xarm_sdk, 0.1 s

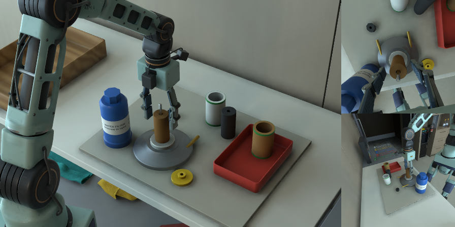R 461 -152 134, -1 1 -100, -34 -94 -1, 72. Base. Camera -664 -538 1116, 74 23 -63, 27 -96 -4
arm.set_servo_cartesian([461.3, -151.5, 133.8, -179.7, 0.7, -19.8])
arm.set_gripper_position(446)
base.move(0.0, 0.0, 0.0)

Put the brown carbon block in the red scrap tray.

arm.set_servo_cartesian([462.4, -152.2, 133.7, -179.7, 0.6, -19.8])
arm.set_gripper_position(218)
base.move(-0.1, 0.1, 0.0)
